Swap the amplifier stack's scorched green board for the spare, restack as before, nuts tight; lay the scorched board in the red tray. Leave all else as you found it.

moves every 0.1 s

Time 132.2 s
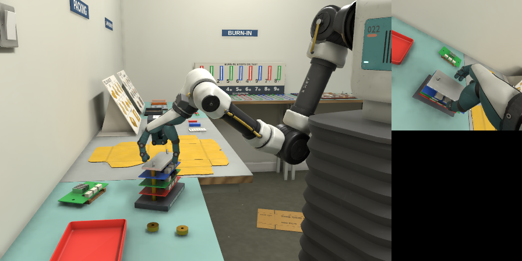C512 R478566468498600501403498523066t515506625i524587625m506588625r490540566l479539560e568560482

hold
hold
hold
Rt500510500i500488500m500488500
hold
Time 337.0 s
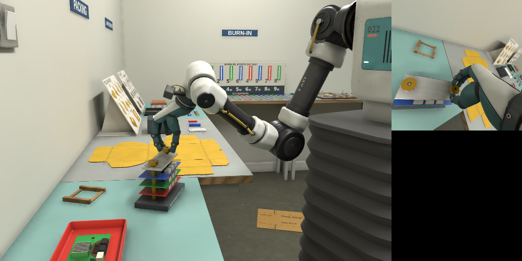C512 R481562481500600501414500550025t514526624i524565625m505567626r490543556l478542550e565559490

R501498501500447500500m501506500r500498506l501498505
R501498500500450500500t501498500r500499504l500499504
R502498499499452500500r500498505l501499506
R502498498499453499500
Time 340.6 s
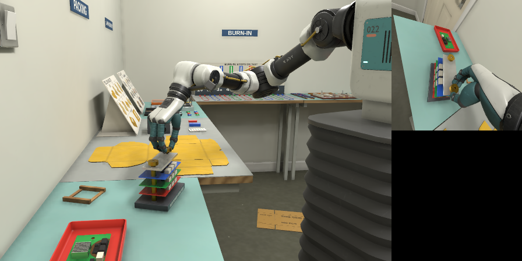C512 R482562481500600501428501431019t514531623i524565625m506564624r490541557l479541552e560522548

R501499498500546501500
R501498499500547501500
R500498499500547501500t503511497m499495499r500502499
R500499499501548500500
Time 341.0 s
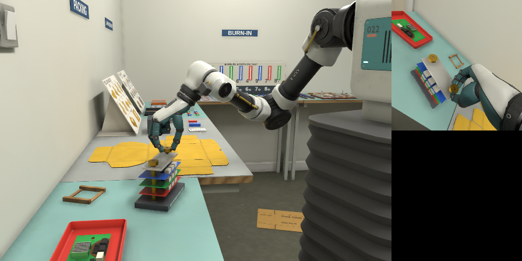C512 R481562481499600499401499485018t515530624i524564625m506562624r490543556l478542551e566545530

R500499499501548500500
R501499498501551499500
R501499498501555499500
R500499498501558499500
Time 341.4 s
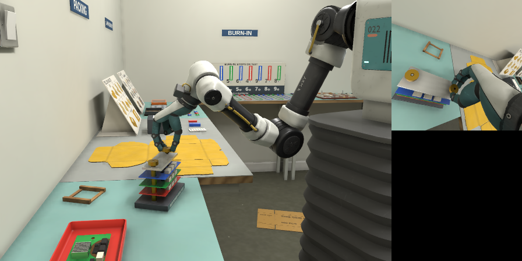C512 R482562481500600499414500551018t515530624i524564625m506562624r490543556l478542551e566559494

R500499498501556500500
R500498498501540500500
R500498498501520500500
hold
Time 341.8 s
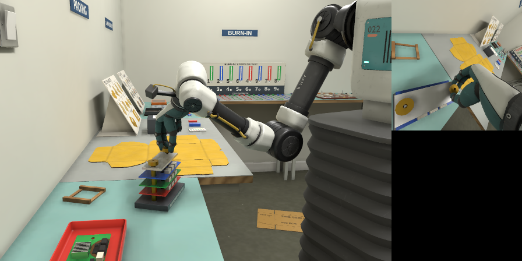C512 R482562481500600500446500584018t513530624i524564625m505562625r490543556l478542551e560557479

hold
R500498499500498500500t504511497i499495498m501498499
R500499499500493500500t502504499i500498499m500499499
R500499499500476499500t500499500i500501500m500501500
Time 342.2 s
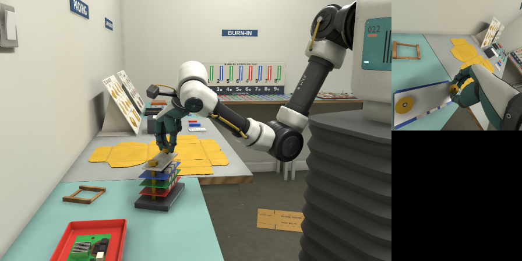C512 R482562481500600500441500581019t514529624i524564625m506562624r490543556l478542551e561557479

R500499499500458499500t500497500i500503500m499503500
R501498499500446500500t500496500i500504500m500505500
R501498500500444501500t500493500i500506500m500508500r500498504l501498502
R501498500500447500500t501494500r500499503l501498503
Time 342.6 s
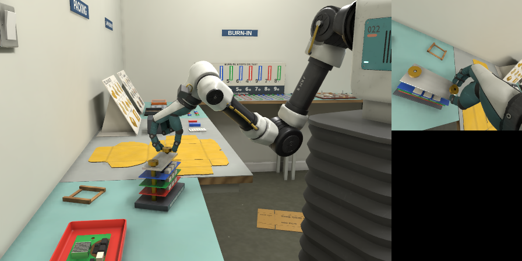C512 R481562481500600501403499525032t514523624i524570625m505569624r490542558l479541552e566558498

R501498500500449500500t501497501m501504501r500498507l500498506
R502498498500452500500i500501500r500499505
R503498498499453499500r500500504
R502499498499455499500t500501500r500500502l501500502
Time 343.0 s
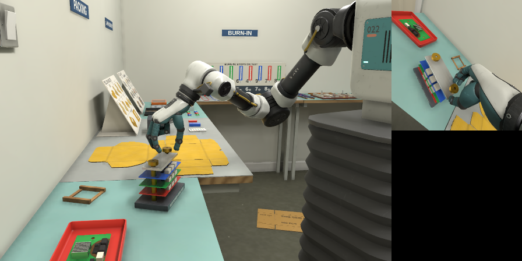C512 R482562481500600501407501462036t515521625i524571625m506572625r490541564l478539558e566543532

R501498499499455499500r500500502
R500499499499455500500l501500502
R499498499499456500500r500499501l500500501
R498499500499457499500
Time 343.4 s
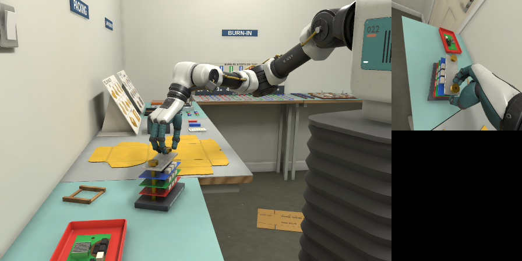C512 R482562481500600501444501417035t515522625i524571625m506572625r490540566l479539560e559521549

R498498500500456499500
R499498499500452499500
R500498498499448500500
R500498498499445500500
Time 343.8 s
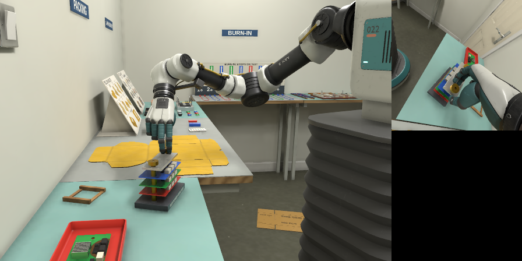C512 R481562481500600501505501400035t515522625i524571625m506572625r490540566l479539560e550527538

R500498498500446500500
R501498498500462500500
R501498499501481499500
hold
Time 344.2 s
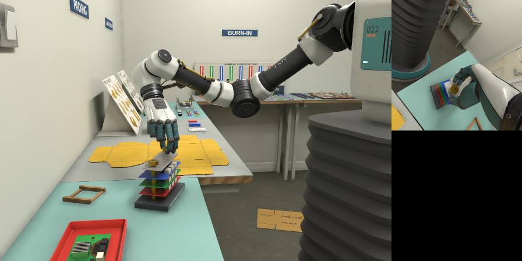C512 R481562481500600500547500412035t515522625i524571625m506572625r490540566l479539560e541533521

R502498501501500500500
hold
hold
Rt500512500i500490500m500489500
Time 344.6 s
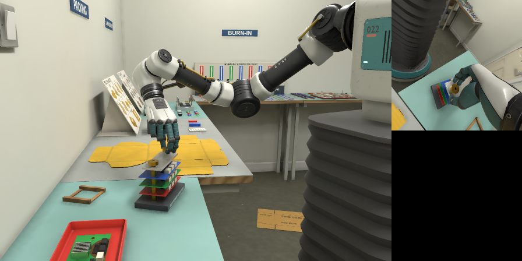C512 R481562481500600501547500411034t515522625i524571625m506571625r490540566l479539560e540533521

Rt501505499i500499500m500498499
R501498499t500503500i500498500m500497500
Ri500495500m500495500
Rt500499500i500495500m500496500
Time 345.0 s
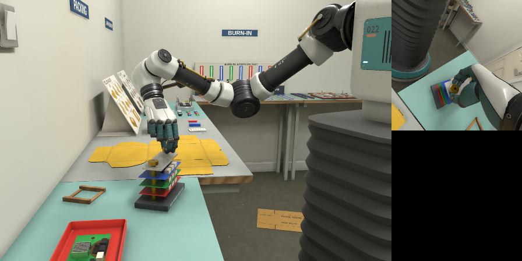C512 R481562481500600501547501411023t515527625i524565626m506565626r490540566l479539560e540533521

Ri500495500m500495500
Rt500505499i499498499m500498499
Rt501511498i499496499m500495498r500501498l500500498
Rt501515496i499494498m499493497r500500497l501500497
Ri499493498r500500497
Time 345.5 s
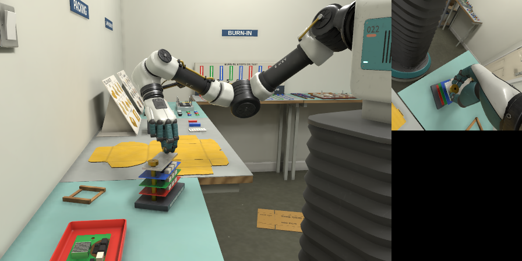C512 R481562481500600501546501411019t514530624i524564625m506564626r490540563l479539557e540533521

R501499500500510500500t502514497i499492498m500492497r500500497l501501497
R501499500500530500500t502513497r500500497
R502499500500547501500m500492497r500500497l500500498
R502499501500553501500r500500497l500500498
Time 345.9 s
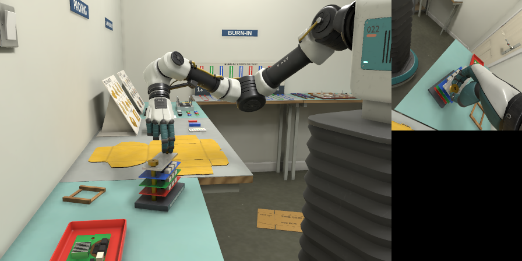C512 R481562481500600501507501400019t514530624i524564626m507563626r490540560l479540554e547530532

R502499501500552501500
R501499500500549500500r500501498l500501498
R501499499500545501500
R501499499500545501500
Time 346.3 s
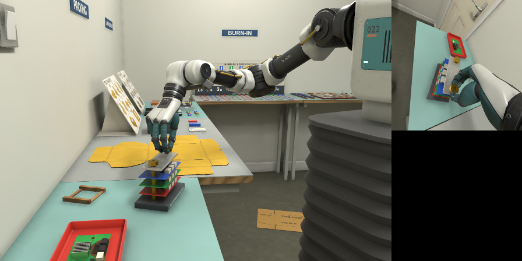C512 R481562481500600501446501416018t515530624i525564626m506564626r490541558l478541552e557521547

R502499499500545501500i498491497r499501499l500501499
R501499499500546501500
R501499499500547501500
R500499499500547501500r500501499
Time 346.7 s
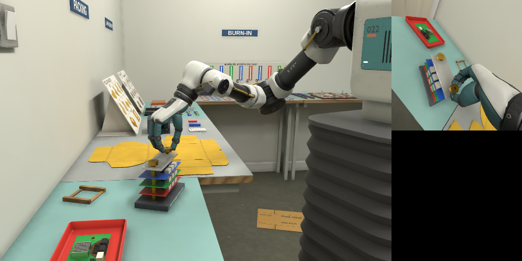C512 R482562481500600500408500462018t515530624i524564625m506563626r490542557l478541552e564534541

R500499499500547500500
R500499499501547500500
R500499499501549500500
R501499499501552500500
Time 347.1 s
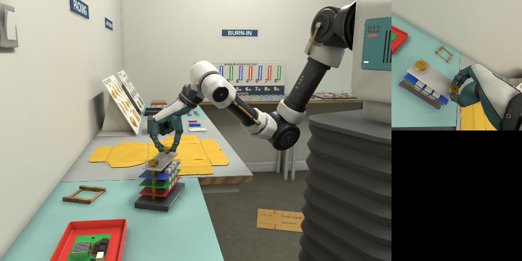C512 R482562481500600499403500524018t515529625i524563625m506563625r490542556l478541551e567556508

R501499499501555500500
R500499499501557499500
R500499499502551499500
R500498499502531500500
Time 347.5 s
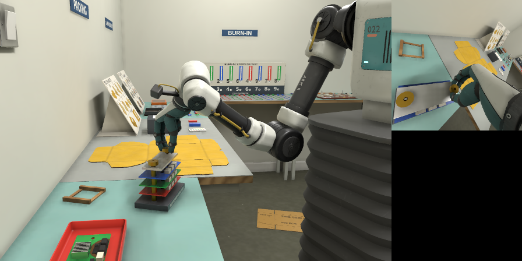C512 R482562481500600500442500581018t514529624i524563625m506563625r490542556l478541551e562557481

R501498499501513500500
hold
hold
R501499500501498500500t502513496i499493498m500494497
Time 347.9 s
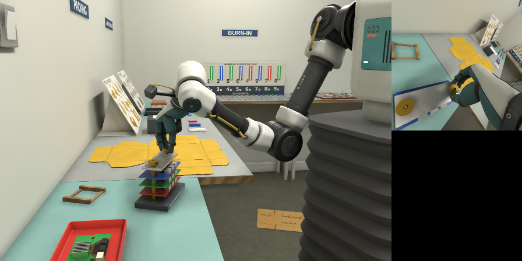C512 R482562481500600500446500584018t514530624i524563625m506563625r490542556l478541551e560556478

R501499499501493500500t501506499i499497499m500497499
R501499500500476500500t500499500i500501500m500501500
R500499500500458500500t500497500i500502500m500502500
R501499501500446500500t500496500i500504500m500504500
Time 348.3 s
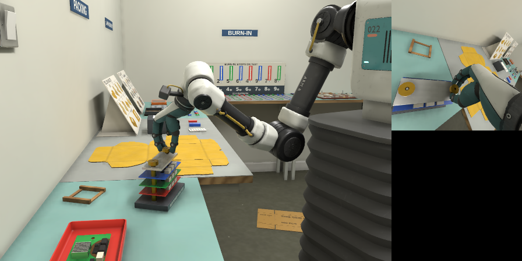C512 R481562481500600501419500558023t514527625i524565625m506565625r490542556l478541551e564558484

R501498500500444500500t500493500i500508500m500509500r500499502l500499502
R501497500500447500500i500506500r500498506l500499503
R501497499499450500500t500497500m500504500
R501498499499453500500l501498503
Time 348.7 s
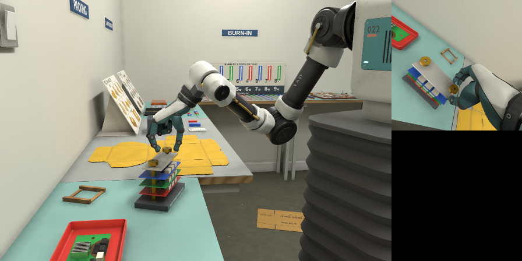C512 R481562481500600501400500492036t514521625i524572625m506573626r490540562l478540554e567553515

R502498498499454499500r500500502l501498503
R502498498499455499500t501500500r500500502l501499503
R501498498499455499500r500500502
R500498499499455500500r500500502l500500502
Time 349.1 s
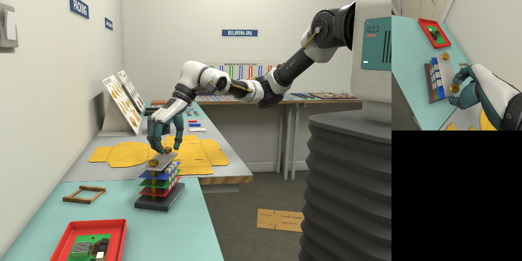C512 R482562481500600502422501437036t515521625i524572625m506572626r490540564l479539558e563530544

R498498499499455500500r500500502
R498498500499455500500
R498498500499455499500l500500501
R499498500499451499500
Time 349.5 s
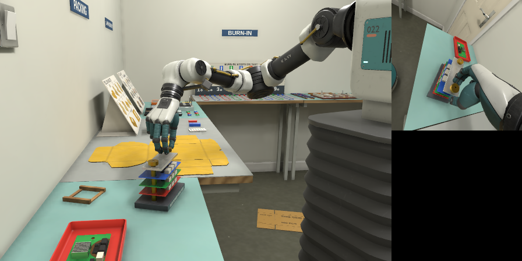C512 R482562482500600501472501404036t515521625i524572625m506572626r490540566l478539559e556522546

R500498498499447500500
R500498498499445500500
R500498498500447500500
R501498498501464499500
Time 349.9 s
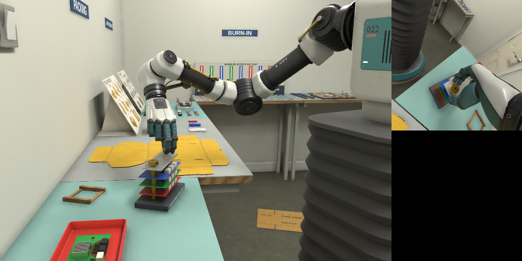C512 R481562481500600499541500409036t515521625i524572625m506572626r490540566l478539559e543532526

hold
R502499501501497500500
hold
hold
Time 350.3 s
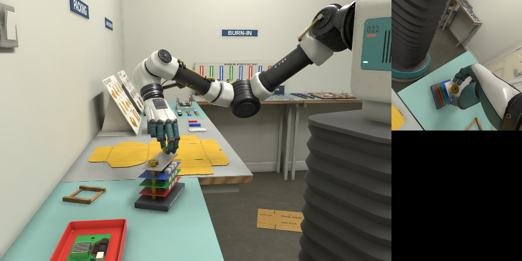C512 R481562481500600500547500412036t515521625i524572625m506572626r490540566l478539559e541533521

hold
hold
Rt500507500i500494500m500494500
Rt500502500i500498500m500499500
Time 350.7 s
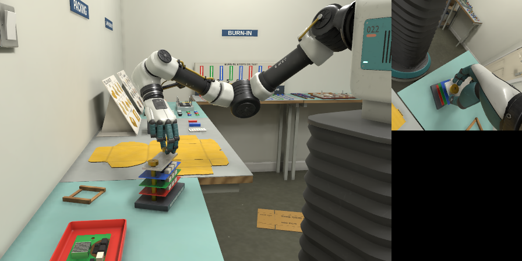C512 R481562481500600500547500412030t515525625i524569625m506569626r490540566l478539559e540533521

Rt500507499i499497500m500496499r500500499l501501499
Rt500505500i500495500m500494500r500500501l501500500
Ri500495500m500495500r500500501
Rt500498500i500495500m500495500l500500501
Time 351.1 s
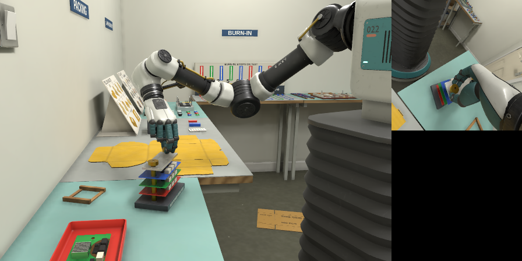C512 R481562481500600500547500412022t515527625i524564626m506565626r490540567l479539560e540533521

Rt500502499i500499499m500499499
Rt500508498i499497499m500497499r500500498l500501499
Rt501514496i499494498m500494497r500500497l501500497
Rt501514496i499493498m500493497r500500497l501500497
R501498499500504500500r500500497
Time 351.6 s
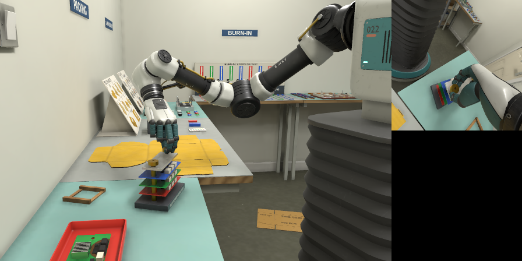C512 R481562481500600500546500411019t516530624i524564625m507564625r490540564l479539557e541533521

R501498500500521500500r500500497l500500497
R501498500501541500500r500500497
R502498500500552501500m499493498r500500497l500500498
R501498500500554501500r500501497l500501498
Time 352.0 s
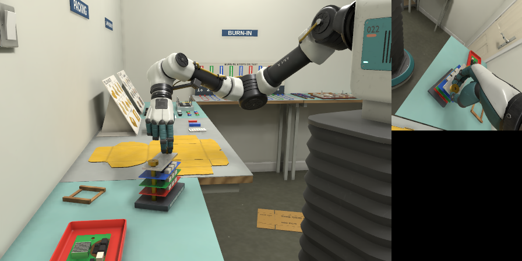C512 R481562481500600501496501400019t515530624i524564625m507565625r490540560l479539554e549529535

R501498500500550501500
R501498499500547501500
R501498499500545501500m500492497r500501498l500501498
R501498499500545501500
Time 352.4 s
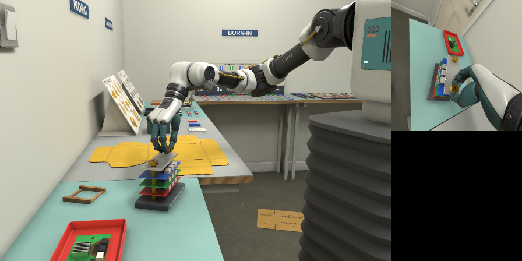C512 R482562481500600501439501421019t515530624i524564625m507565625r490541557l478541552e558521548

R500498499500546501500
R500498499500546501500m499492497r499501499l500501499
R500498499500546501500
R500498499500547501500
